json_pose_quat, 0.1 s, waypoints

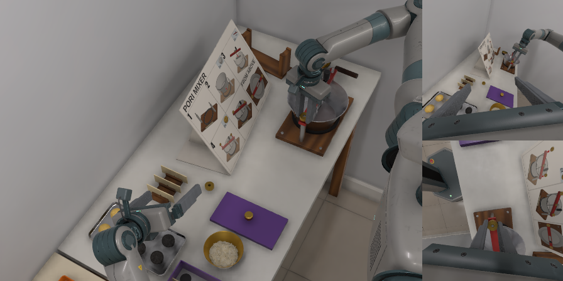R 343 -485 141, -1 -1 -100, 85 -53 0, 27. L 610 -14 333, -14 -84 -52, -92 -9 39, 128. Base. Camera 287 627 1448, 19 -58 -79, -97 -24 -5
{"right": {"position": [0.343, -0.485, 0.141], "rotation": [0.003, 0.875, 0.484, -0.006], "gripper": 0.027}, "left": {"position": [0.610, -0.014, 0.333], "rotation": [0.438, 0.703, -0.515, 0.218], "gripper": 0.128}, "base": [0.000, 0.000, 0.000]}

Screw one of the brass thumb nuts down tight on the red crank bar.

{"right": {"rotation": [0.004, 0.871, 0.491, -0.008], "gripper": 0.042}, "left": {"rotation": [0.438, 0.703, -0.515, 0.219]}, "base": [0.000, 0.000, 0.001]}
